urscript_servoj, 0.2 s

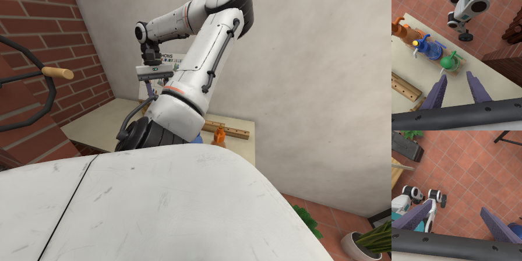R joints 18 109 14 128 -55 102 -138, 264 -352 298, 0 0 -100, 0 -100 0, 128. L joints 134 33 70 97 49 90 -31, 42 601 260, 4 -20 -98, -98 -20 0, 52. Torso joints 312. Base. Head 79 38. Camera 86 84 533, 15 77 -62, 98 -19 0
servoj([0.3152, 1.8962, 0.2415, 2.2427, -0.9596, 1.7864, -2.4144]) # right
rq_move(0) # right
servoj([2.3471, 0.5778, 1.2160, 1.6917, 0.8468, 1.5653, -0.5471]) # left
rq_move(151) # left
set_torso([0.312])
set_base([0.000, 0.000, 0.0000])
set_head([1.3800, 0.6690])

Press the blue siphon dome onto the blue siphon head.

servoj([0.3141, 1.8973, 0.2418, 2.2427, -0.9603, 1.7858, -2.4147]) # right
servoj([2.4140, 0.7097, 1.2588, 1.5329, 0.7749, 1.4877, -0.7966]) # left
set_base([0.000, 0.000, 0.0003])
